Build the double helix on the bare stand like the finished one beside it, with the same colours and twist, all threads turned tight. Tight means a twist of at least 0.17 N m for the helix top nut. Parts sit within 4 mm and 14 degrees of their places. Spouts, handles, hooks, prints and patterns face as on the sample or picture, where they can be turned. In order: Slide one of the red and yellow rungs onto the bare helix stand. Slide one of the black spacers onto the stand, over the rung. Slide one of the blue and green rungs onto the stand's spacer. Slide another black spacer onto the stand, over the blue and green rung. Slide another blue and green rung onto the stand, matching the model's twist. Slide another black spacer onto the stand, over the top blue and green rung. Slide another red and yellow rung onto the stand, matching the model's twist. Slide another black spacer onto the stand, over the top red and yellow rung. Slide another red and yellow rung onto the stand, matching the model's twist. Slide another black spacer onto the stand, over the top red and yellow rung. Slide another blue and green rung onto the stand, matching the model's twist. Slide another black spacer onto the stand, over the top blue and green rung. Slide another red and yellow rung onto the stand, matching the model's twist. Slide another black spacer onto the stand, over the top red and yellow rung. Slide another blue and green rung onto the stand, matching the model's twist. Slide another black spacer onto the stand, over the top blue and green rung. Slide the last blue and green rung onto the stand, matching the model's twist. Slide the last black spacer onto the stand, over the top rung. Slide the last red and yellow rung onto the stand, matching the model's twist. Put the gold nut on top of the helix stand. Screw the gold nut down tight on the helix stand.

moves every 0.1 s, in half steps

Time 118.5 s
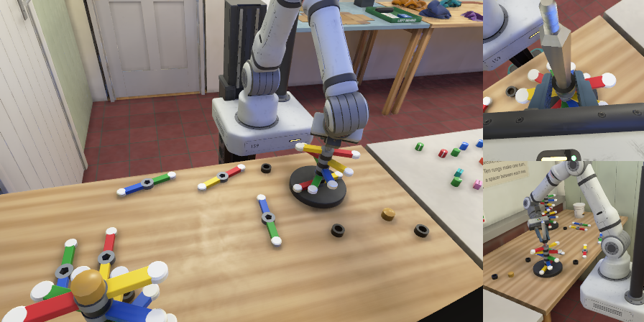C539 R567613417520571567596499472031e536518451

R498532500
R500514500500500500510
R500504500500500500508
hold
hold
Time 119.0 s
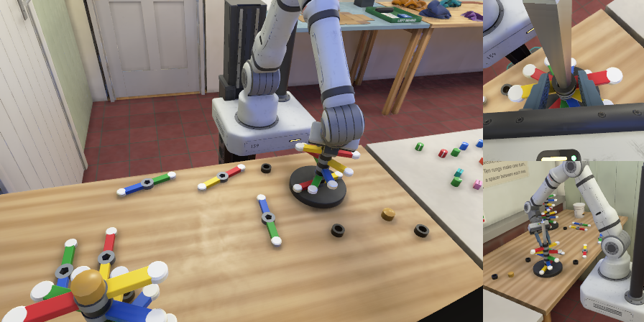C539 R567618417520571567596499472039e536520449

hold
hold
R493480481500500500508
R485462458
R466460435
R447474421
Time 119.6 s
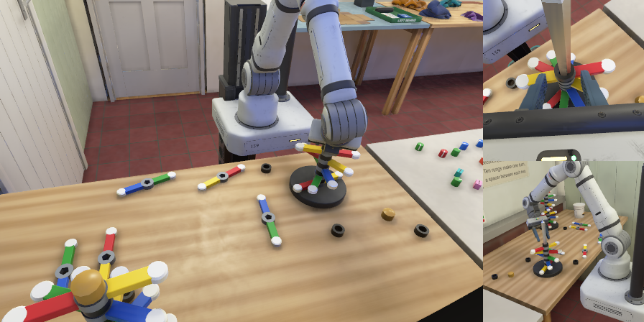C539 R565613412520571567596499472047e535521446

R432494415502498500500
R425516421502496500500
R425542433500494500500
R425562447498494500500
R429578458498494500500
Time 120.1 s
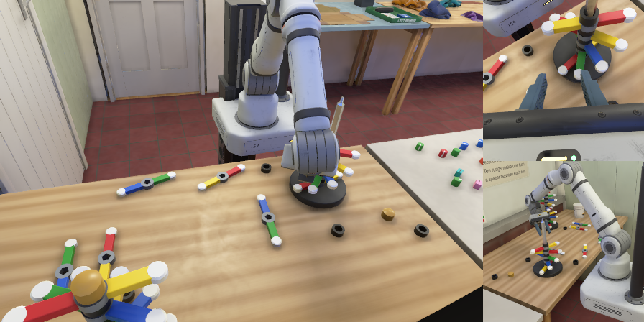C539 R547616392518571568597499475047e528531431

R434586464498494500500
R438590467
R443590470498496502500
R452578477
R463562482500498500500
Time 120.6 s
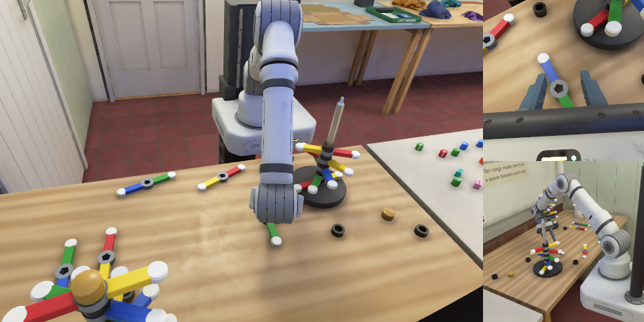C539 R529640382515571568598500479047e522545418

R478534491
hold
hold
hold
R500500500
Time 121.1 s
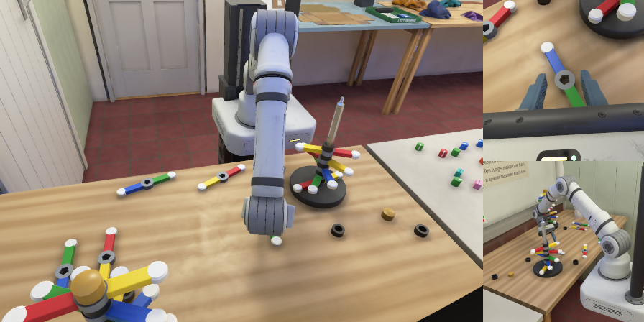C539 R526644381515571569598500479047e520549415

hold
R501512506
R502536514
R505550517
R504546516
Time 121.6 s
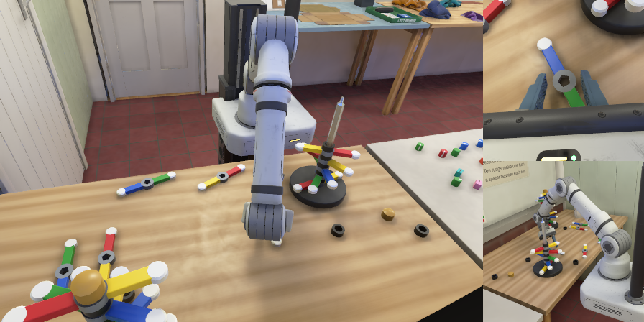C539 R527652383515571569598500479047e521550414

R502530510500502500485
R501516506
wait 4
R500502500498500500496
hold
hold
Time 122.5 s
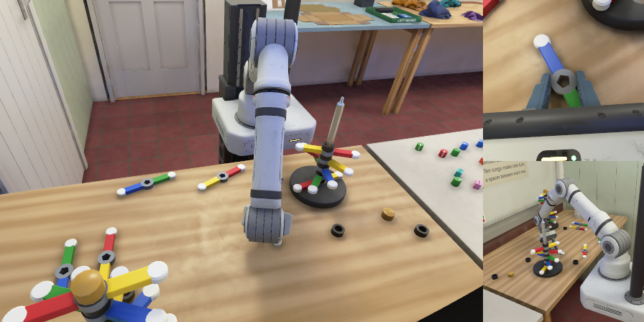C539 R527655384516571568598500478035e521552413

R500474500500496500505
R502446500500490500500
R508422499498478500500
R512418498500468500500
R516420498500462500500
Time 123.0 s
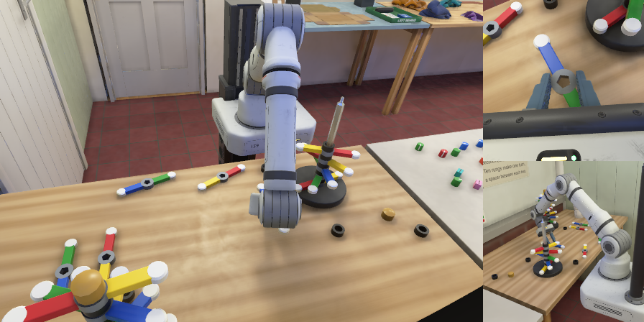C539 R529641384506572569600500492035e524545418

R516424498502460500500
R516428500500460502500
R518430501500460502500
R521430505500462500500
R523430507500462500500
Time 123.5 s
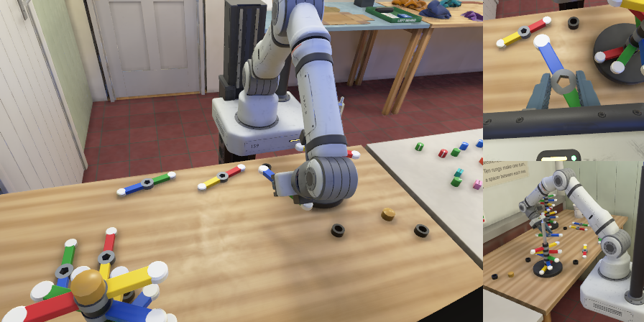C539 R533622384481572567596500527035e533537426

R526428510500462500500
R528426512500460500500
R531426515500460500500
R533426519500462500500
R538426522500462500500
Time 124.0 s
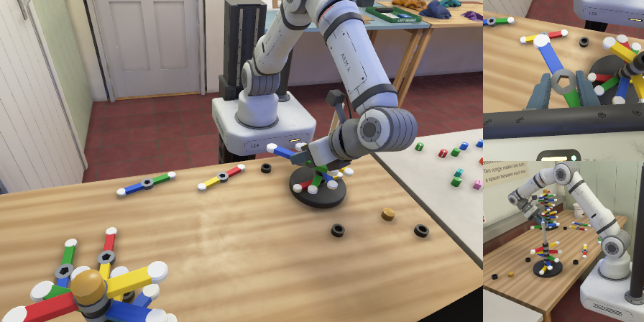C539 R541603388459572556581501559035e541528438

R538426524500462500500
R541426528500462500500
R541428530500462500500
R544430534500460498500
R544434538500460498500
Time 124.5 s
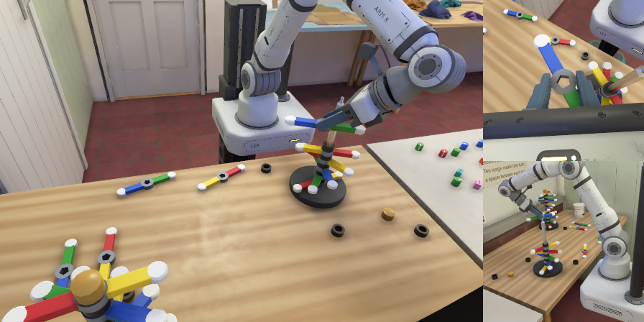C539 R552585395442573537555501584035e545519453

R543442540500462500500
R541450540500462500500
R537464543502462500500
R531476546502462502500
R526494549500462502500
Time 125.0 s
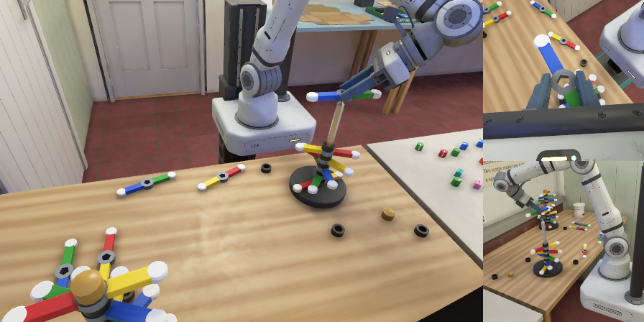C539 R561574405433573518526501597035e546513469

R522508549500464502500
R515516544500468502500
R511518535500474500500
R505512519500486500500
R501504508
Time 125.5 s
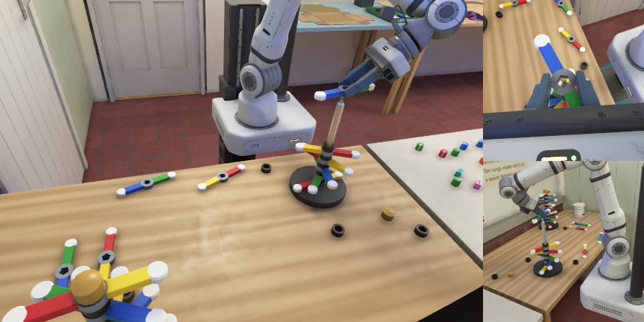C539 R565576416430571497497501600035e542510479

hold
hold
R498506498
R497512496
R497520496
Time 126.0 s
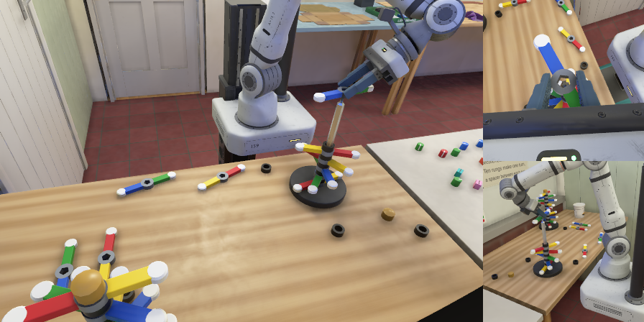C539 R565578416430571497497501600035e543510479

R498526500
R500530502
R500532500
R500544500
R500560500
